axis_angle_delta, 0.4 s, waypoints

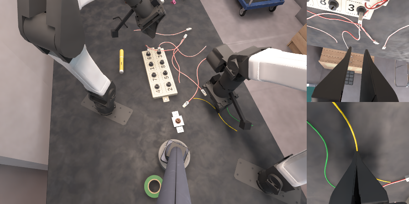R 220 -88 20, 3 5 -100, -78 63 1, 0. L 362 254 127, 36 -46 -81, 79 62 0, 20. Camera -105 25 593, 40 19 -90, 43 -90 0

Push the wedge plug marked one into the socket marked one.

right position: -0.8 -0.2 -0.8; rotation: -0.12 -0.06 -0.99 4.9
left position: 0.0 0.0 0.0; gripper: 2.0
